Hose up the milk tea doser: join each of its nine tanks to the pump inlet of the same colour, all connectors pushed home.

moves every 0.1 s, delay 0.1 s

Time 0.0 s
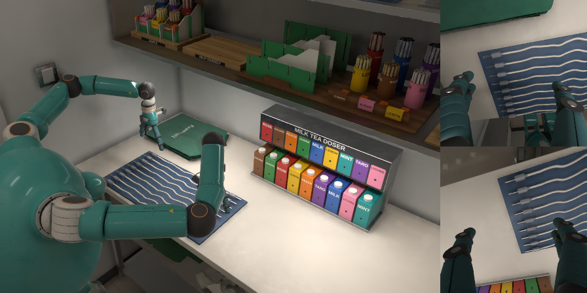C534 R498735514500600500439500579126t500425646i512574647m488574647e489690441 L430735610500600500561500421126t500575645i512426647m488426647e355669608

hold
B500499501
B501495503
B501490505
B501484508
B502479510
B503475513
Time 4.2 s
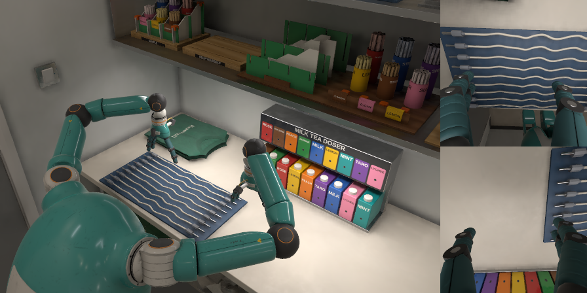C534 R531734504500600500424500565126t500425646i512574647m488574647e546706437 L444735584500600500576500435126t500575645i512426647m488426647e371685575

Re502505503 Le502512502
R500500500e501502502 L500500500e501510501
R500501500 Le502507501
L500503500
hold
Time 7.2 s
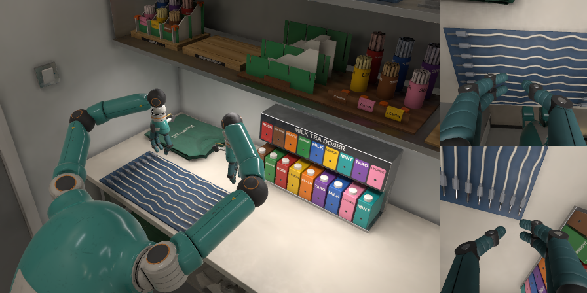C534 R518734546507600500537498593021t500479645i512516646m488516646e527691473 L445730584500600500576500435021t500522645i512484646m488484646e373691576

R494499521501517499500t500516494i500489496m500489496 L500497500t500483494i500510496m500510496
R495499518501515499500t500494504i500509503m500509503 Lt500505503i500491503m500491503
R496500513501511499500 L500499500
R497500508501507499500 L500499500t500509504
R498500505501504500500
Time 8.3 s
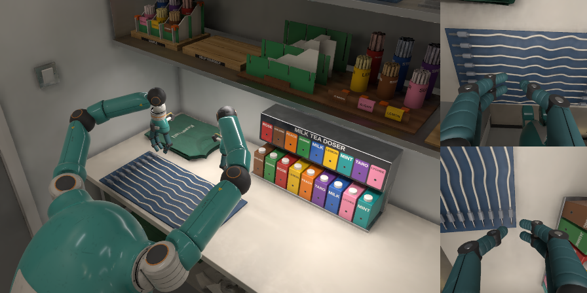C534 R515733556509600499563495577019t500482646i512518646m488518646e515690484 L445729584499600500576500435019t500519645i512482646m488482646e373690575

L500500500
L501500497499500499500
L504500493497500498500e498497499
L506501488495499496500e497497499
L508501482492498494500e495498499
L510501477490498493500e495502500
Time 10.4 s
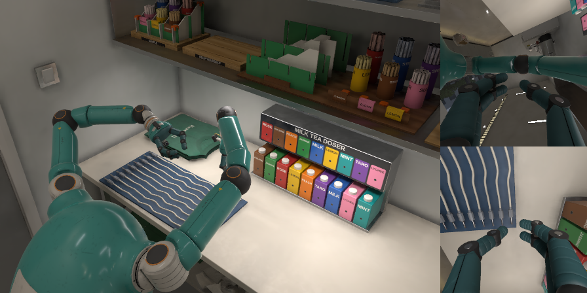C534 R515733556508600499563495577019t500482646i512518646m488518646e515690484 L470688525566513426574469560019t500519645i512482646m488482646e358689572

L512480512460482515500e489500496
L512488517461482517500e489500496
L510497519462483519500e489502497
L508507521463484520500e489502497
L505515520465485520500e490500496
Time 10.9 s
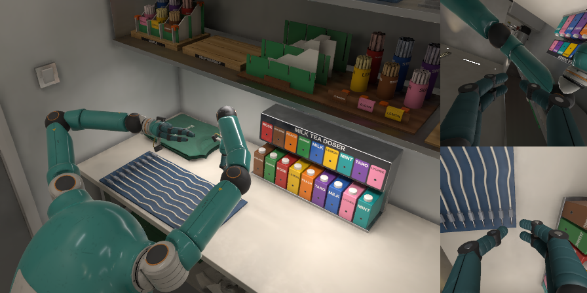C534 R515733556509600499563495577019t500482646i512518646m488518646e515690484 L477681533588492453546545577019t500519645i512482646m488482646e352689570

L503521518468486521500
L500526515470487521500
L497529512472488520500
L495530509475489519500
L493529506478490518500
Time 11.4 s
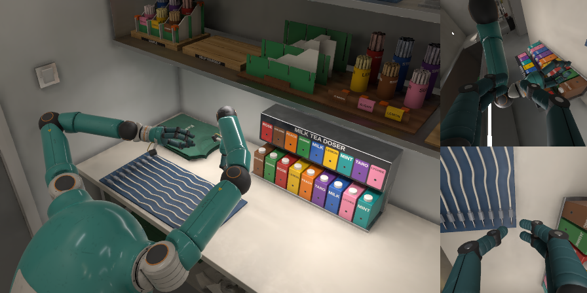C534 R515733556508600499563495577019t500482646i512518646m488518646e515690483 L477695543597508478502591542019t500519645i512482646m488482646e346689568

L492528502481492516500e494504499
L491525500484493514500e496504499
L491522500487494512500
L493517498490495509500
L495513498493497507500
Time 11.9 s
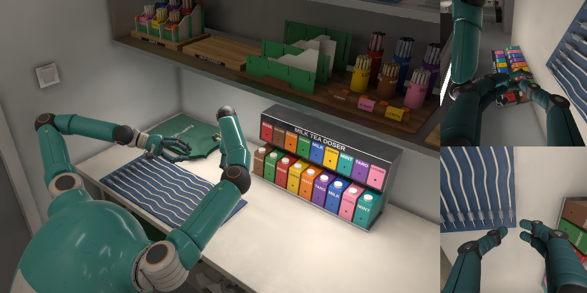C534 R515733556509600499563495577019t500482646i512518646m488518646e515690483 L472709544595529486473596510019t500519645i512482646m488482646e343690567

L497508499496498505500
hold
hold
hold
L500500502500500500500
L502501508500498501500
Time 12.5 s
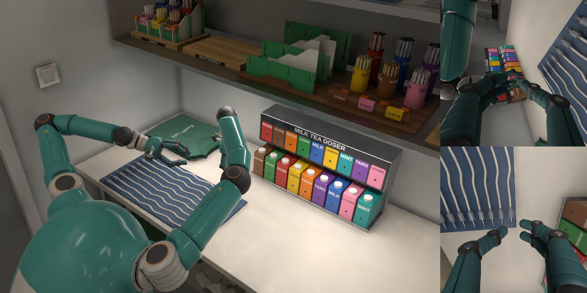C534 R515733556509600499563495577019t500482646i512518646m488518646e515690484 L471712543593533487467594504019t500519645i512482646m488482646e343690567

L504501519501495503500
L506502530502492505500
L507504542503489506500
L506505552503486508500
L504506559503484511500
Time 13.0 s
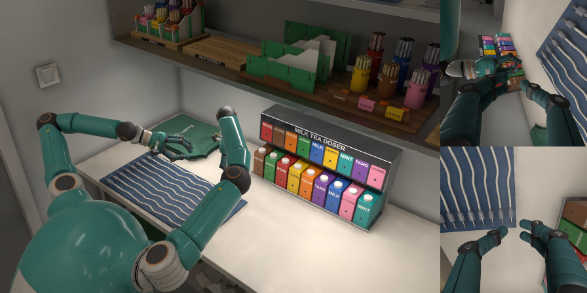C534 R515733556509600499563495577019t500482646i512518646m488518646e515690484 L473714557592540499460592502019t500519645i512482646m488482646e345690568

L500506566502481513500
L494507569500480514500e515503507
L487509569499479515500e516504507
L481511567498479516500e516502506
L475511562496479517500e518502506
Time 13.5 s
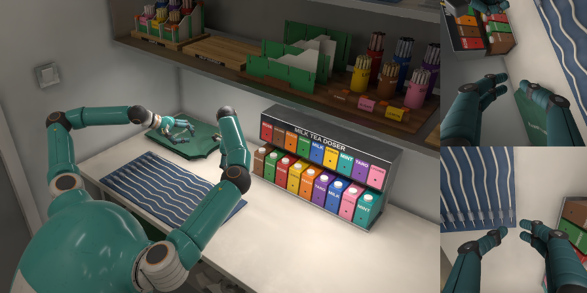C534 R515733556509600499563495577019t500482646i512518646m488518646e515690483 L471719593574561529441579486019t500519645i512482646m488482646e353690571

L470512555493479518500e519502506
L466513547491480519500e520503506
L464513537489482518500e520504506
L464513527487484517500e519504505
L465511520487486516500e518503504
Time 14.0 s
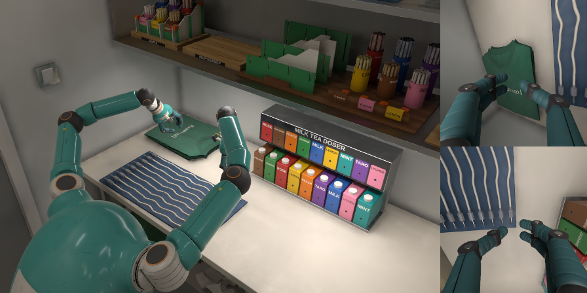C534 R515733556509600499563495577019t500482646i512518646m488518646e515690483 L453726622536585538429552452019t500519645i512482646m488482646e363692575

L468511512487488514500e515504503
L471509506487490512500e514504503
L474507502487492510500e512502502
L480505499489493508500e511502502
L484503498491495507500e509502501
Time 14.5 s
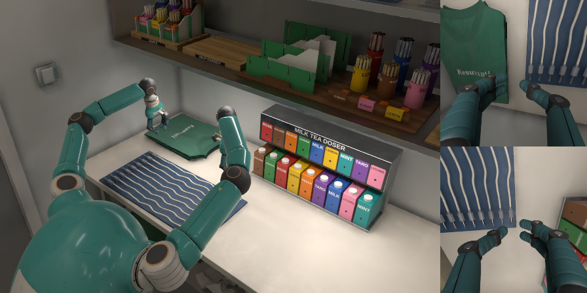C534 R515733556509600499563495577019t500482646i512518646m488518646e515690484 L435731627507598519433518428019t500519645i512482646m488482646e371694576

L489502497494497505500e506501501
L494501498497498503500
L498500500499499501500
hold
hold
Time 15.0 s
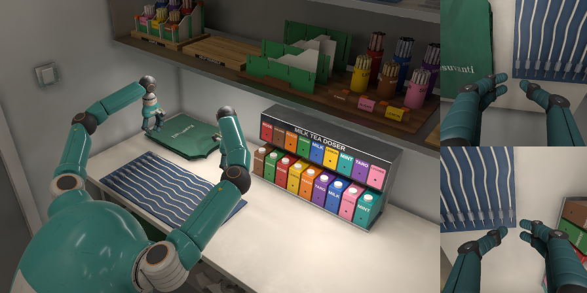C534 R515733556509600499563495577019t500482646i512518646m488518646e515690484 L429732626498600509437506423019t500519645i512482646m488482646e373695577

R500508500 L500508500
R500517500 L500518500
R501526500500501500500 L500527500
R501531500 L501532500
R500529500 L501530500
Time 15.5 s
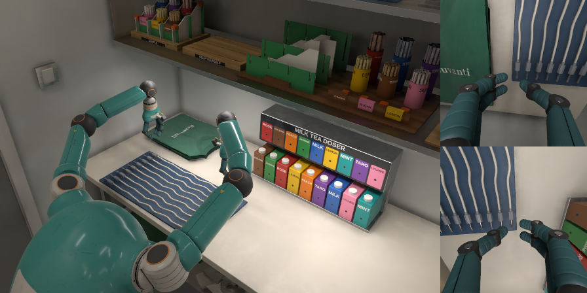C534 R515740556509600499564495577019t500482646i512518646m488518646e518694483 L429739626498600509437506423019t500519645i512482646m488482646e371698577

R500523500 L500525500
R500516500 L500517500499500500500
R500511500 L500511500
R500506500 L500507500
R500503500 L500503500
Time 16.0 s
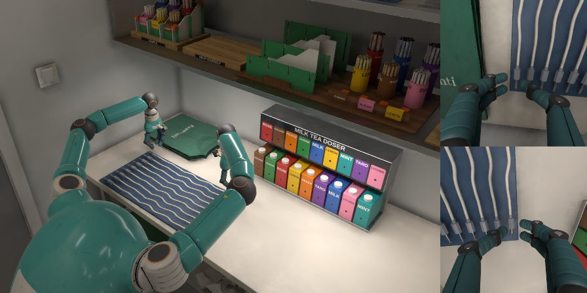C534 R515752556509600499564495577019t500482646i512518646m488518646e520700483 L429751626498600508437505423019t500519645i512482646m488482646e370702578

hold
hold
R500507499500499500500e502499497 L501506499
R500513499 L501512497
R501515499500499500500 L501514497
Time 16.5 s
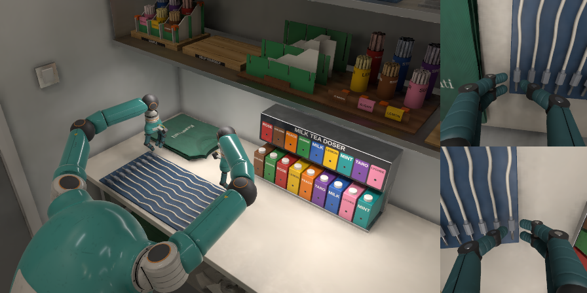C534 R515754556509600499563495578019t500482646i512518646m488518646e520700482 L430754625498600508437505423019t500519645i512482646m488482646e370703578

R501515499500498500500 L502513498
R500513500 L501512498
R500512500 L500512499
R500511500 L500511501
R500510500 L501510501
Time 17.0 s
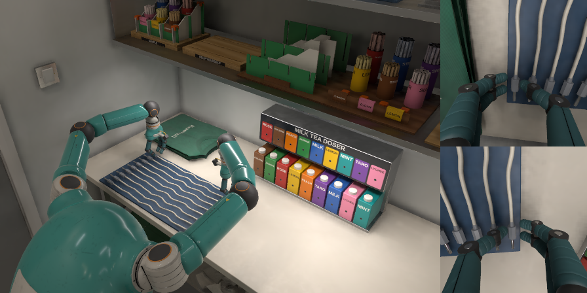C534 R515761555509600499562495579019t500482646i512518646m488518646e522704482 L430760624498600508437505423019t500519645i512482646m488482646e369706578

R500509501 L501508501
R501508501t500499500 L501506501
R501509501 L500504501
Rt500498501
R501508501 L501504502t500501501
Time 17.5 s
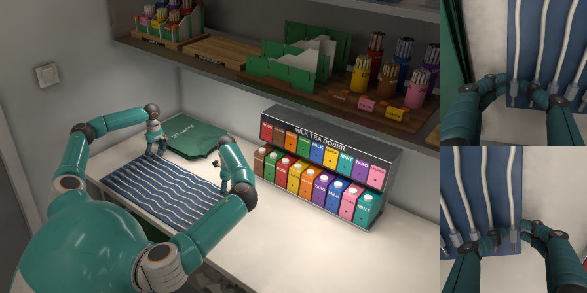C534 R515763555508600500562495579019t500483644i512518646m488518646e522706482 L430764624498600508437505423019t500518645i512482646m488482646e369707578

Rt500497502
Lt500502501
R501506501
R501505501t500499502i500498500m500498500 L500503501
Rt500501500i500497499m500497499 L500503501t500496499i500503499m500503499
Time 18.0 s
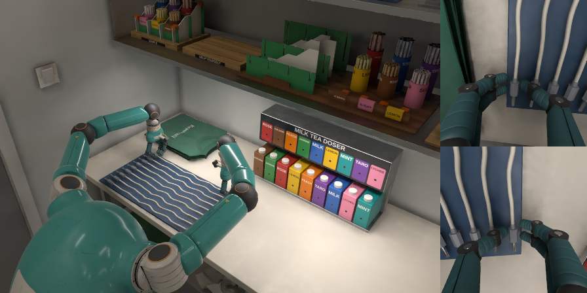C534 R515763556508600499562495579019t500482644i512518646m488518646e522706482 L430763625498600508437505423020t500519645i512482646m488482646e369707578

R501505501t500508497i500492497m500492497 Lt500490497i500508498m500508498
Rt500515494i500487496m500487496 Lt500484494i500512496m500512496
Rt500515494i500488496m500488496 Lt500485494i500511496m500512496
R501503500 Li500509497
Lt500491496i500507498m500509497
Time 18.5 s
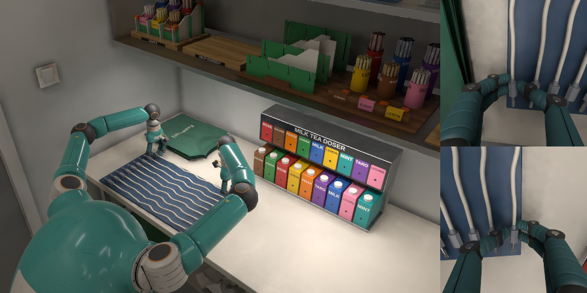C534 R515764556509600500562495579009t500487643i512511645m488513645e522706482 L430764625498600508437505423008t500512643i512488645m488486645e369707578

Rt500511496i500492497m500490497 Lt500494498i500505499m500507498
Lt500492497
Rt500513495i500491497m500489496 Lt500487495i500509496m500512496
Rm500488496 Lt500486494i500510496
Ri500490496 Lm500513495
Li500511496
hold
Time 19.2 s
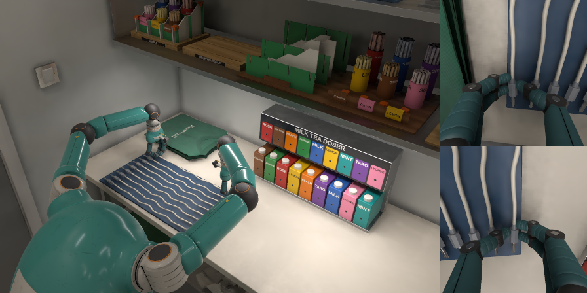C534 R515764556509600500562495579008t500487643i512511645m488513646e522706482 L430764625498600508437505423008t500512644i512488645m488486646e369707578

hold
R501493500501498500500 L500491501500503499500
R501481500502496500500 L500479501501506497500
R500467499504494500500 L500466500501508495500e490485497
R499458498505492500500t500514494i500489496m500487495 L500458497500511494500e492483496
R500451497506490501500 L504455490500514492500e490484496
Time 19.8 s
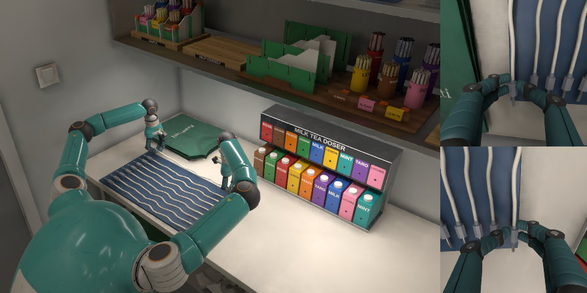C534 R515756556509600503557492582008t500487644i512511645m488513646e523702480 L431756625503600509431508428008t500512644i512488645m488486646e367704578

R500451494506489501500 L511459481500515491500
R500453489508487500500e513478476 L518465471501516491500
R501461482509485500500e518482470 L523473463500516492500
R501468478510484501500 L527479458500515492500
R501475476509484501500 L527484458500514492500
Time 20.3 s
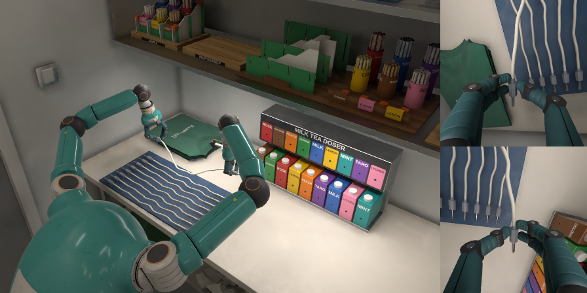C534 R515730551505598519537480591008t500487644i512511645m488513646e530690469 L438735613521598506416521450008t500512644i512488645m488486646e362697576

R502480474509485501500 L527487457499514493500
R501483473510485501500 L528489457499513493500
R501486472510485500500 L529490456500513493500e507498501
R501488471509485500500 L528492456500513493500e509497501
R502489471509484501500 L528492456499513493500e512500502
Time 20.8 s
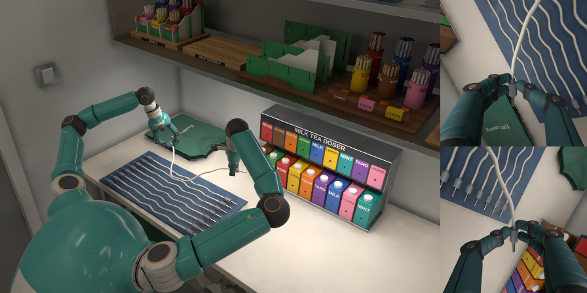C534 R516719537496592538510462592008t500487644i512511645m488513646e541690448 L454727589535594499410533474008t500512644i512489645m488486646e364697576

R502491471509484501500 L528493456499513493500e515500502
R502490470510485500500 L529492456500512493500e520499502
R501490470510485500500 L528492456500512493500
R501489471509484501500 L528491456499513493500
R501492472509485501500 L528493458499513493500
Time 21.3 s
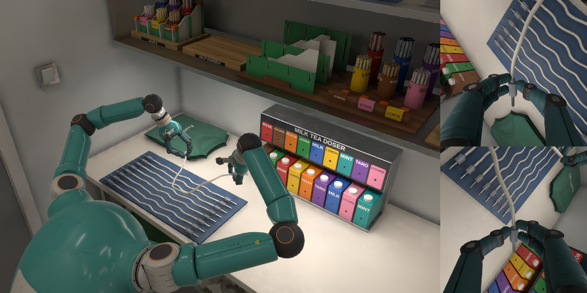C534 R516713521483584552483446582008t500487644i512511645m488513646e546694425 L470723564546588489411545495008t500512644i512489645m488486646e373696577

R502493476508487501500 L524493464500511494500
R501494481506490500500 L518495472500508496500
R500495487504493500500 L513497480499506497500
R500496491503495500500 L509498486499504497500e507498499
R500498495501497501500 L505499493
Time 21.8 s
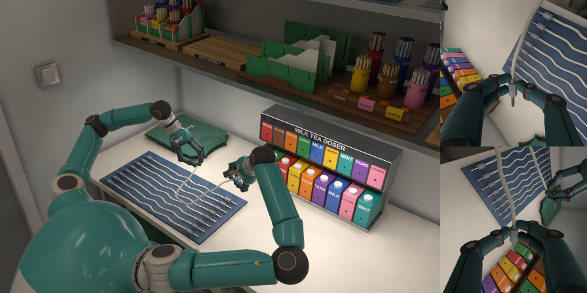C534 R517708509470576558467435568008t500487644i512511645m488513646e546696409 L482719546551584480416553511008t500512644i512489645m488486646e385697577

R500500498
R501501500500500500500 L500501500500500500500
L500500501
hold
hold
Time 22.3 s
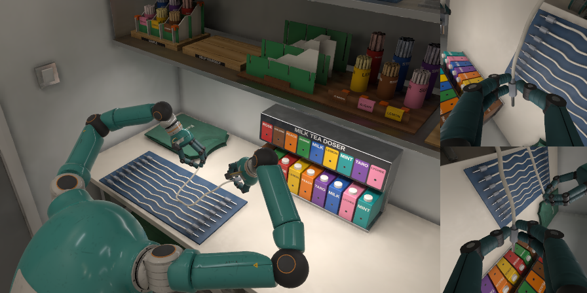C534 R517708508468575558466434567008t500487644i512511645m488513646e545696407 L484719544552583479417555513008t500512644i512489645m488486646e386697577

hold
B500498500
B501495501
B502491502
B503488502
B504485502
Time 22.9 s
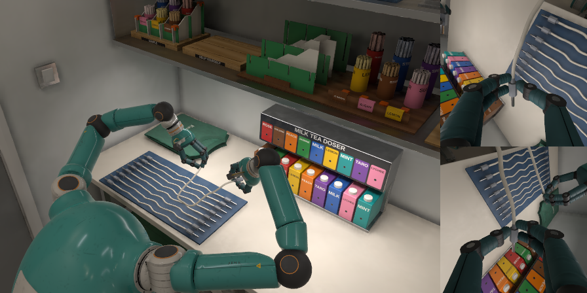C534 R519708507468575558465434567008t500487644i512511645m488513646e547696406 L486719543552583479417555512008t500512644i512489645m488486646e387697576

R500500500 B504483503
B504480504
B505477504
B506474504
B506472504
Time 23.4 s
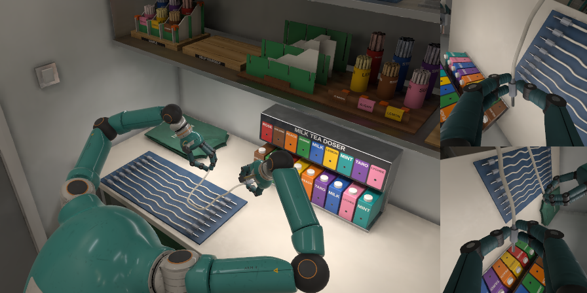C534 R528708503467575557464434566008t500487644i512511645m488513646e557696403 L494719539552583480417555511008t500512644i512489645m488486646e395697571

B507470505
B507468505
B507467506
B508465506
B509464506
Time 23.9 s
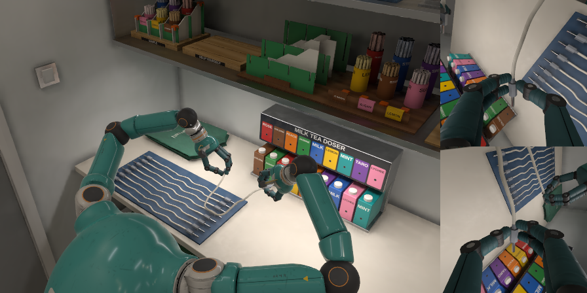C534 R543708497466575557463434565008t500487644i512511645m488513646e573696398 L508719532553583481417555510008t500512644i512489645m488486646e408697563

B509463506
B508462507
B508461507
B509461506
B509461506
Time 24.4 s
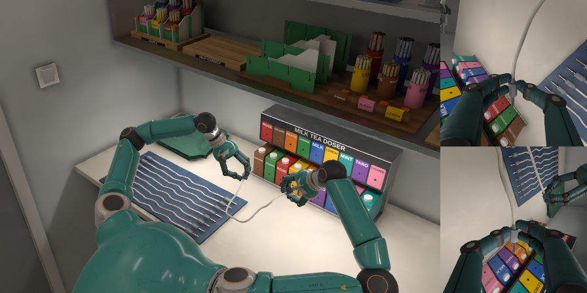C534 R560708490465575556461434564008t500487644i512511645m488513646e593696392 L525719524553583482417555508008t500512644i512489645m488486646e424697553

B509462506
B508463506
B508464506
B508464506
B508466506
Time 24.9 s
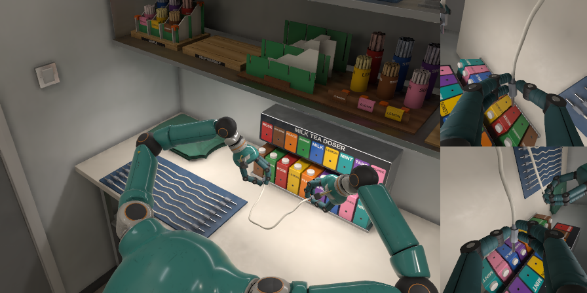C534 R578708484463575555460434564008t500487644i512511645m488513646e613696387 L542719517553583483417555506008t500512644i512489645m488486646e441697543

B508467506
B507469505
B506471505
B506473505
B506475504
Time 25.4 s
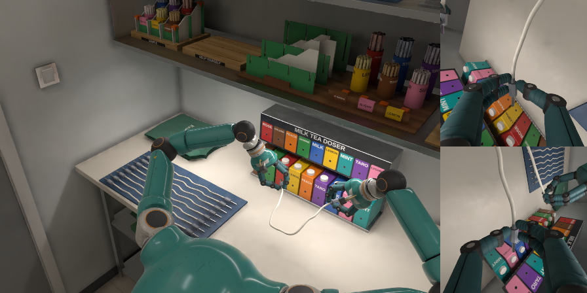C534 R593708479462575554459434563008t500487644i512511645m488513646e631696382 L556719512554583484417555504008t500512644i512489645m488486646e455697535

B505478503
B504481503
B504484503
B503487503
B502489502
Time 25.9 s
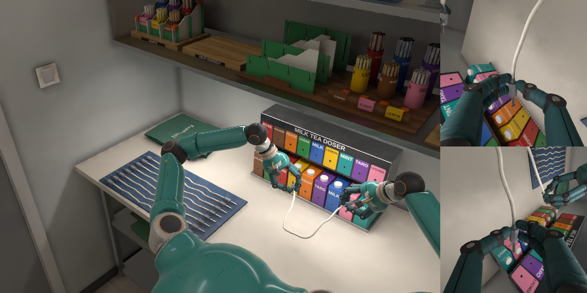C534 R603708477461575554458434562008t500487644i512511645m488513646e642696380 L566719509554583485416555503008t500512644i512489645m488486646e464697530

B502492501
B501496500
hold
hold
hold
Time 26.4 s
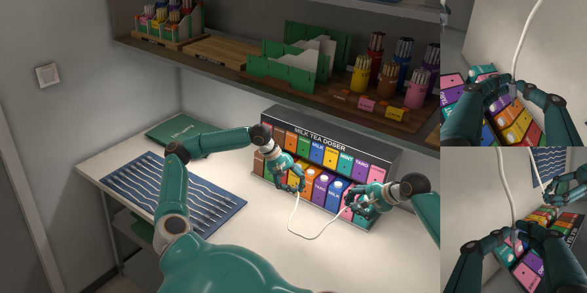C534 R605708476461575553458434562008t500487644i512511645m488513646e646696379 L568719508554583485416555503008t500512644i512489645m488486646e467697529

hold
R503500502501499500500 L507504493500502499500
R505500505501498500500 L513509486500504498500
R508500508501497500500 L520514479501507497500
R510500510502496500500 L525517473501509495500
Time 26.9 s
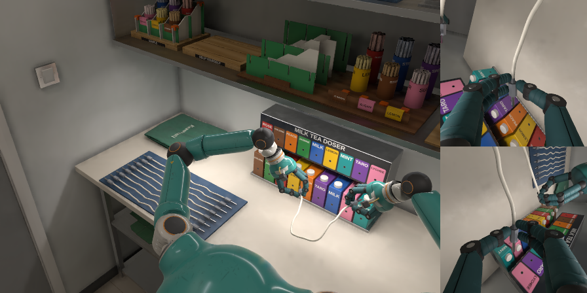C534 R607708477460575553456433560008t500487644i512511645m488513646e646696380 L572722504555582483418557506008t500512644i512489645m488486646e469698529

R512500512503495501500 L529520469500510494500
R512500512503495501500 L531521467501510494500e530513498
R513501512503495500500 L533523469501511494500e530515497
R513500513503495500500 L535525473501512493500e530521496
R513500513503496500500 L536529482501513492500e530527494
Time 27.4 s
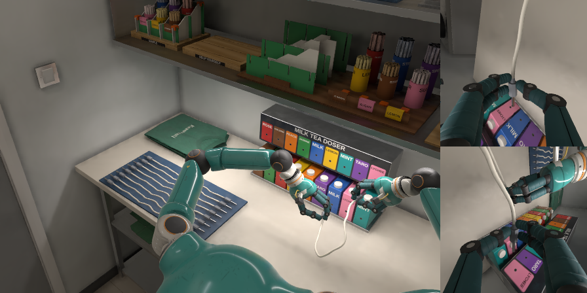C534 R613708484454571553452430553008t500487644i512511645m488513646e646699385 L589733487559576473427565523008t500512644i512489645m488486646e485706529

R512500513503495500500 L537531493501515491500e526531493
R512501513503495500500 L534532508501515491500
R512501513503496500500 L530532521500513492500
R512499511503496500500 L526528527501512493500
R510500509502496500500 L522522526501509494500
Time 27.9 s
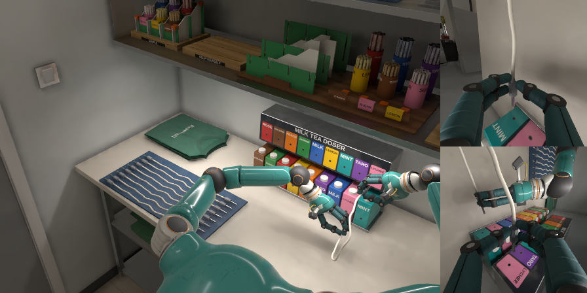C534 R620708491449568553448427544008t500487644i512511645m488513646e647702393 L607750489560567457446574541008t500512644i512489645m488486646e498723525

R508500508502497500500 L519515522501506495500
R506500507501498500500 L516508519501503497500
R504499505501498500500 L512503514
R503500503 L508500510500500500500
R502500501 L505499506
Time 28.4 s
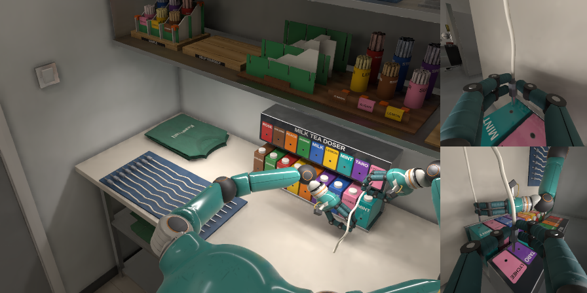C534 R623708495446567551445426539008t500487644i512511645m488513646e646704399 L616756499560564452455577546008t500512644i512489645m488486646e506729520

R501500501 L503499503
hold
hold
hold
L504501501501500499500t500477488i500517492m500520492
L508501502t500471482i500523488m500526488
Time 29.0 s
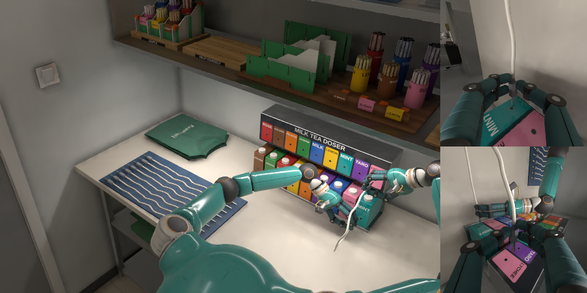C534 R624708495446567551445426539008t500487644i512511645m488513646e646704399 L617756500560564453455577546007t500512644i512489645m488486646e508729519

L509501503t500470481m500526487
L507501503501499500500i500524488m500527487
L505501503
L504500504
L504499504
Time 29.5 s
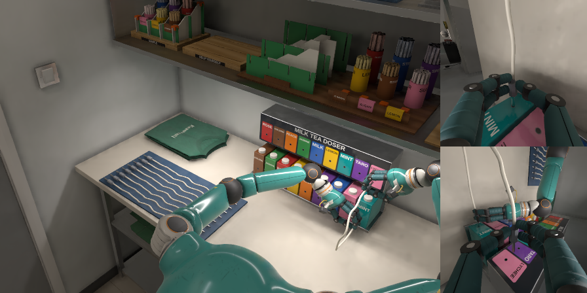C534 R624708495446567552445426539008t500487644i512511645m488513646e646704399 L621756502561564454455576546006t500511643i512489645m488487646e512728517

L503500503
hold
L500500501
hold
hold
L504500505
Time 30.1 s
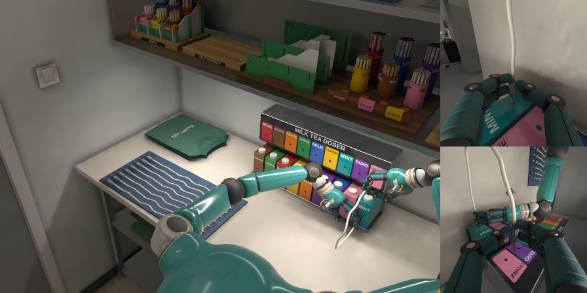C534 R624708495446567552445426539008t500487644i512511645m488513646e646704399 L622756503561564454455576547006t500511643i512490645m488487646e513728516

L508500510t500464474i500529483m500532481
L509500513500499499500t500463472i500530482m500534480
L509501515501498499500
L510500517i500531481
L512502515t500469477i500528483m500531481
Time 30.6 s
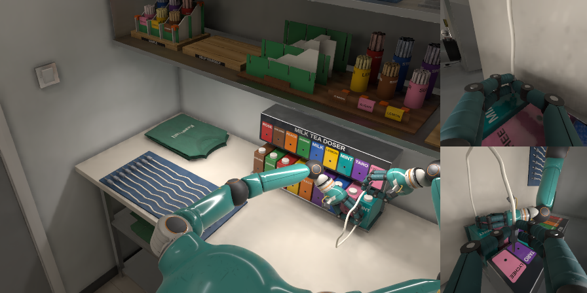C534 R623708495447567552445426539008t500487644i512511645m488513646e646704399 L625756507561564454455576547000t500506641i512491645m488489645e517727514

L510503511t500471479i500527484m500530483
Lt500470478i500528483m500531482
L504503502
L502503497500500500500t500471479i500527484m500530483
L502502496t500472481i500525485m500528484
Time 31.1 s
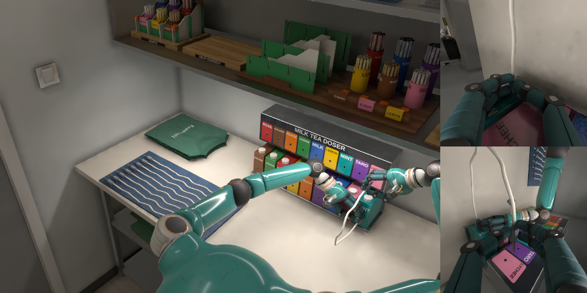C534 R623708495446567552445426539008t500487644i512511645m488513646e646704399 L626756509562564454455576546000t500505641i512491645m488489646e520725512

Lt500473482i500525486m500528485
Lt500476485i500522488m500525487
Lt500479488i500519490m500522489
Lt500481489i500517491m500520490
L501502498t500488494i500511494m500514493
L500501499t500502501i500500499m500502499e499497502
Lt500512504i500491502m500494501
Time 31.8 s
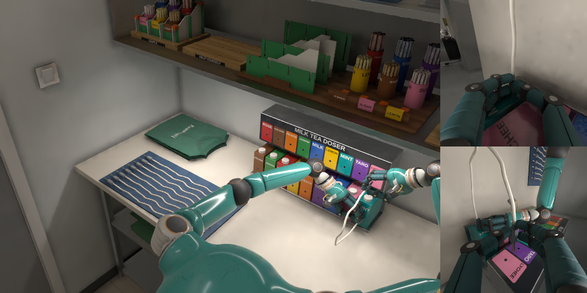C534 R624708495446567551445426539008t500487644i512511645m488513646e646704399 L626755509561564454455576547000t500506641i512492645m488489645e519726513

Lt500514504i500489502m500492501
Lt500514504i500489503m500491502
L499500499t500506502i500495501m500495501
L492496498t500501500i500499500m500499500
R499500501 L484492498500499500500
